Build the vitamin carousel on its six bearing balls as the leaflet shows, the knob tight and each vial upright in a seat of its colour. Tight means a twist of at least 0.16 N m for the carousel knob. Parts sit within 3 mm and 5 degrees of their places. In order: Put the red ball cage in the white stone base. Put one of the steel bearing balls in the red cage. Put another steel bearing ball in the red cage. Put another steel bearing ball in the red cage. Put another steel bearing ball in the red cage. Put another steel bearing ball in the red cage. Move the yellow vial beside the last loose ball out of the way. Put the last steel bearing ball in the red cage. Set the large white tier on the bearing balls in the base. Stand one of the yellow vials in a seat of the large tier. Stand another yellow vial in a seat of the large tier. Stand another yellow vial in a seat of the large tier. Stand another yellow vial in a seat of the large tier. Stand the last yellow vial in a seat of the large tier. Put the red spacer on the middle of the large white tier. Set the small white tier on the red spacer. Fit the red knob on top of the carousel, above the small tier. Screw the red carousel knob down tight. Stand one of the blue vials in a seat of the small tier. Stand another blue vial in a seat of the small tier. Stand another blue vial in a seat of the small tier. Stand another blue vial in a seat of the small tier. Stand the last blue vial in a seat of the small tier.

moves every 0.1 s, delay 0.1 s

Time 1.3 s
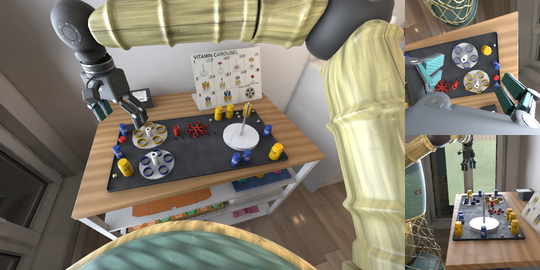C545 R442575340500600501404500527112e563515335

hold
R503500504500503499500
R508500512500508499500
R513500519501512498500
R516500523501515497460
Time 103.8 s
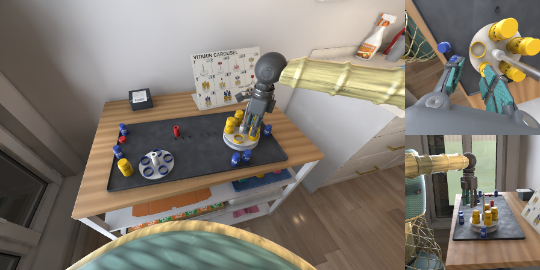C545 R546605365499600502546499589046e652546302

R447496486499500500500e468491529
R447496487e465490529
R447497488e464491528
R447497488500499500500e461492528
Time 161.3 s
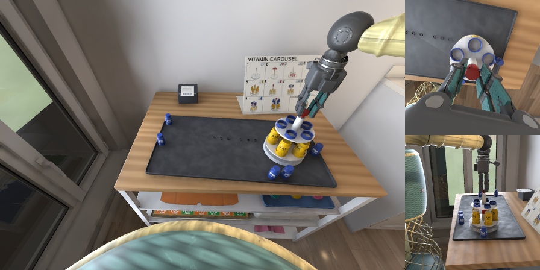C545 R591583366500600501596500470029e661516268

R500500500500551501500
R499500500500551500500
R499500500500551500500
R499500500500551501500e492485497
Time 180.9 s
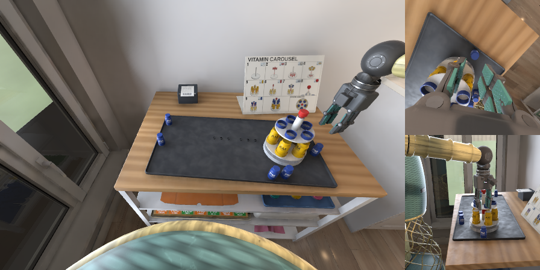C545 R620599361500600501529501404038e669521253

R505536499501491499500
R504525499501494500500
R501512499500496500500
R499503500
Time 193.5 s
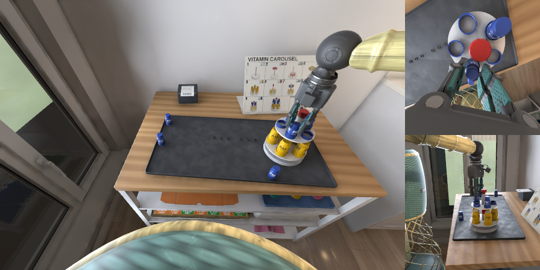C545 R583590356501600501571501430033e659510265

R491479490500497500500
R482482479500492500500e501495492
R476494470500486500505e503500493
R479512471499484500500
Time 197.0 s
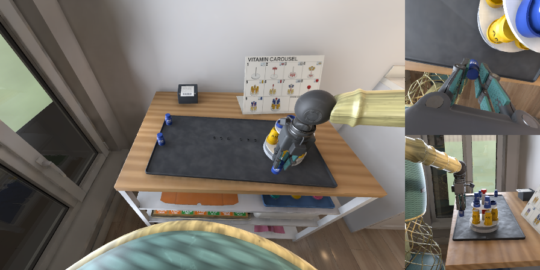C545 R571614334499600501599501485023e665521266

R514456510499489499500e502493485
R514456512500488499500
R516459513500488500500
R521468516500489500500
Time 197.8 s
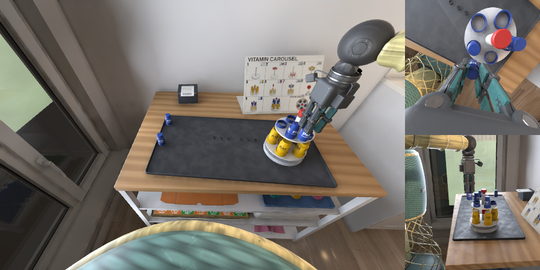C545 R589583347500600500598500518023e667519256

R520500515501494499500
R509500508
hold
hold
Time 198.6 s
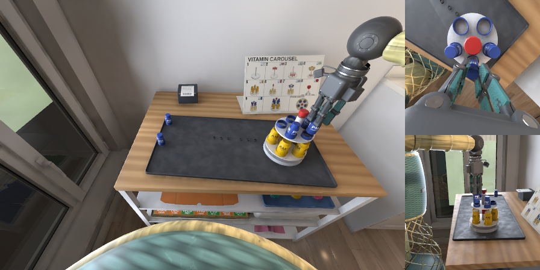C545 R597584355500600501596499527023e668521257

R498511502
R500509501
R500508500
R499508500
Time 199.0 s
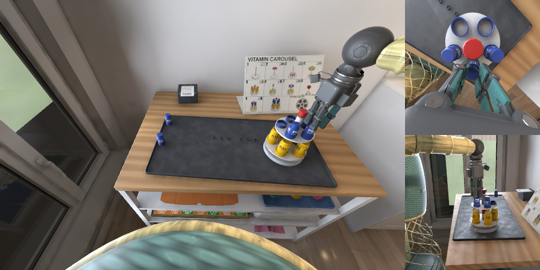C545 R597589355499600502596500527023e669523257

R499505500
hold
hold
R500500500500500500510
hold
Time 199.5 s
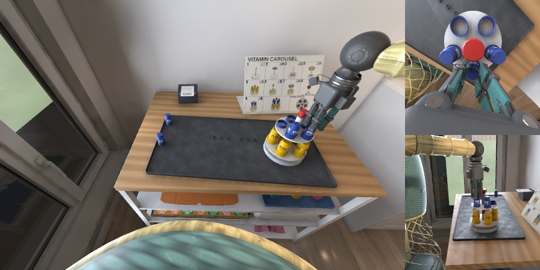C545 R597590355499600502596500527023e669523258

hold
R499500500
hold
hold
hold
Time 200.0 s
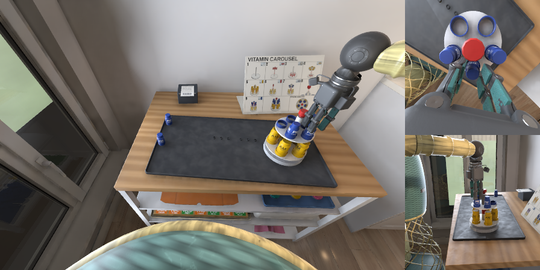C545 R597590355499600502596500527033e669523258

R499484499500499500500e500498498
R496471496500498500500e498493496
R484476483500496500500e498491493
R469490473500494499505e498492495
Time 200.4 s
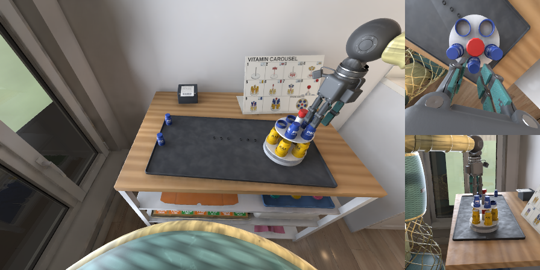C545 R596583353499600502596500529033e669522257

R458497482500493499500
R450499496500492500500
R447500507499493500500
R447501510499494500500
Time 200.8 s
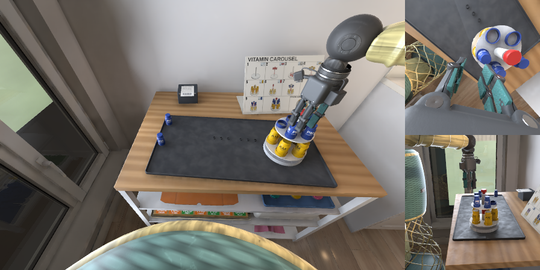C545 R577581347500600502592499539038e664516261

R448503511500493501500e473488540
R448507512500493501500e472492541
R449510512500494501500
R449512512500494501500
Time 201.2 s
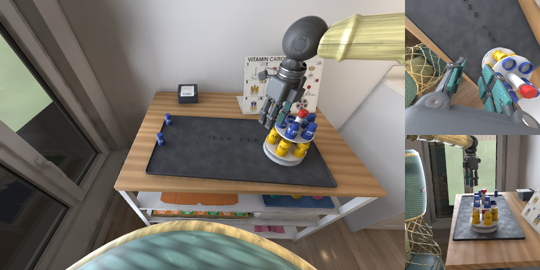C545 R551584352500600501587499549038e648508283

R450514512500493501500
R451516512500493501500
R450517512500493500500
R450516511501494500500e464503537
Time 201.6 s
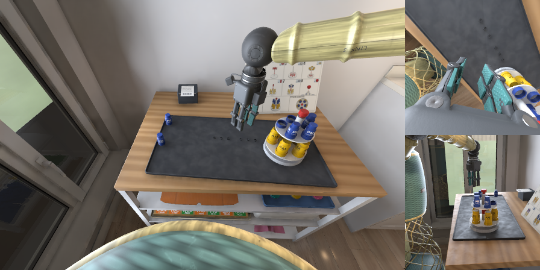C545 R532590357500600501582500557038e636507295

R450517511501494501500e464506536
R451517512501493501500
R451517512500493501500
R450516511500494501500
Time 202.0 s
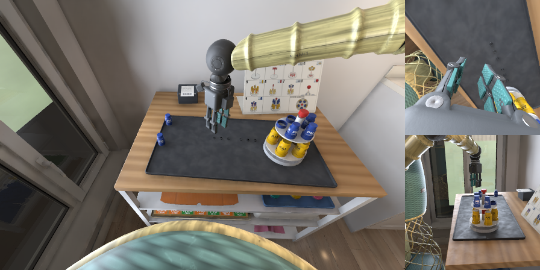C545 R508598362500600501575499566038e614509315

R450517512501494500500
R451517512501493500500
R450516511500493501500
R450516511500494501500
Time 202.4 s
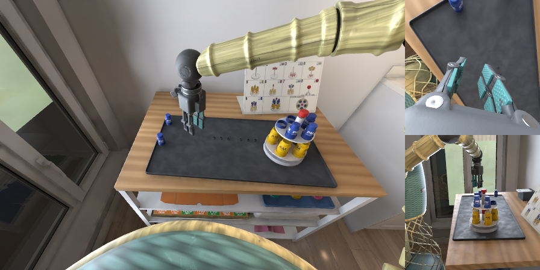C545 R489604366501600500569499572038e599512324

R451517512501494501500
R451517512501493501500
R451517512501493500500
R453516511501494500500
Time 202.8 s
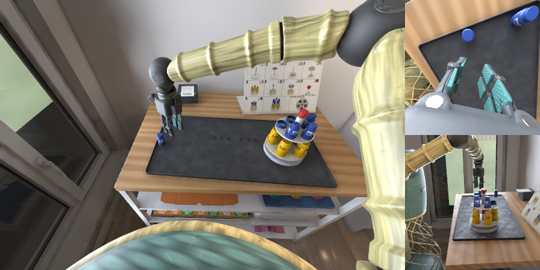C545 R464612371500600500561500580038e574520336

R461513509501495501500
R472509507501496501500
R486505504
hold
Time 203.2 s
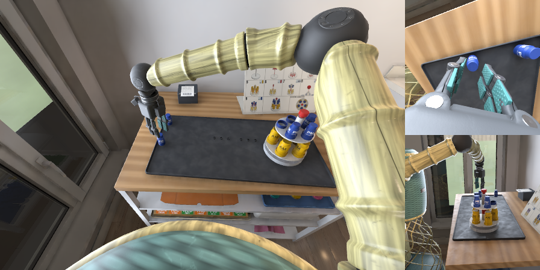C545 R452617374500600500556499583038e562525339

R500500500
hold
hold
R500508500
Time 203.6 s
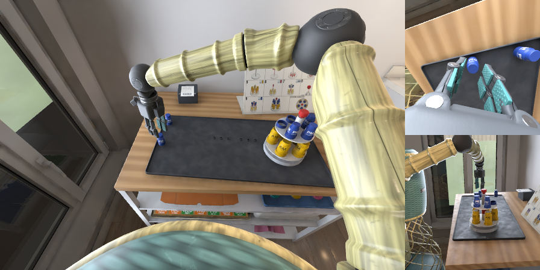C545 R452617374500600501556499583038e562525339

R501515500499500501500
R501517500
R501514501
R500508500
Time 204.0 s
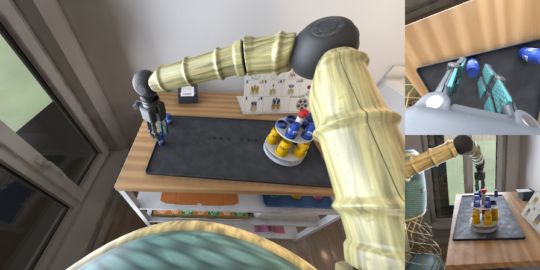C545 R452623374499600500556501583038e562528340

R499502499
hold
R500499500501500500476
hold
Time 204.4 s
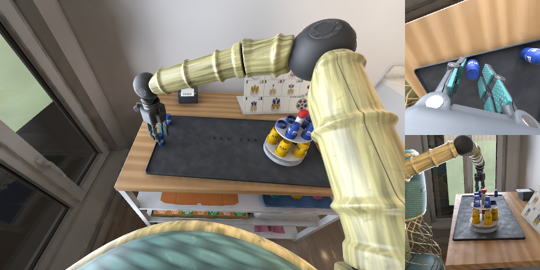C545 R452624374499600500556500583038e562529341

R500500500500500500500
hold
hold
hold
hold
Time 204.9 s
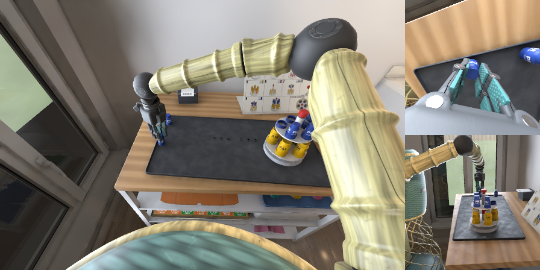C545 R452624374499600501556500583023e562529341

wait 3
R510489499
R522479499
R536475498
R546478497
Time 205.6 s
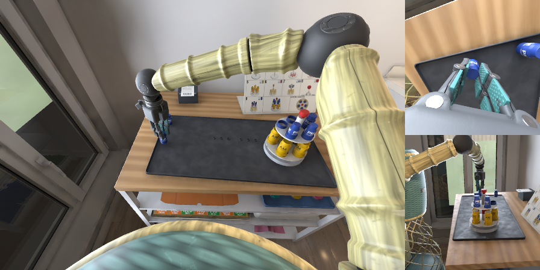C545 R457619374499600501556500583023e567526339

R550478499
R551478498
R551479498
R551479498
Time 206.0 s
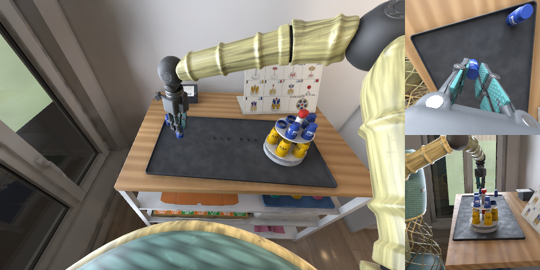C545 R478609373498600501556500583023e588520332

R551480498
R550480498
R550479499
R551479499
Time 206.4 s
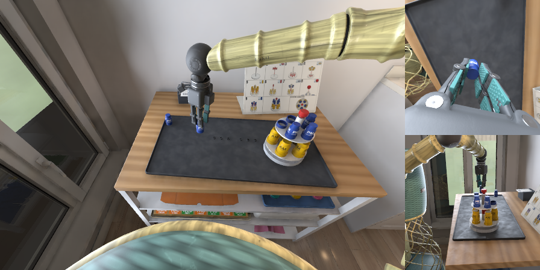C545 R503599373498600501556500583023e612515320

R551479498
R551479498
R551480498
R552482498
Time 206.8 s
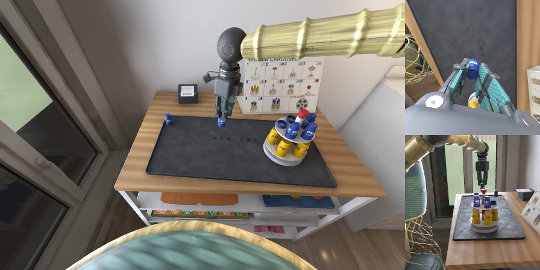C545 R525590372499600501556500583023e630514307

R552486498
R554489499e532507472
R554494499e532510472
R554497498e530511472
